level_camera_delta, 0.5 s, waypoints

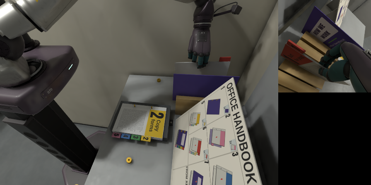R 201 397 506, 4 99 15, -23 15 -96, 0, tips 15 39 125, 23 54 125, 7 54 126, -10 41 57, -22 42 51. Base. Camera 586, -10 72 68, 99 13 0

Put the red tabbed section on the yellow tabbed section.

R369451528506501503500t502516494i498493497m499493497r500500500l500500500
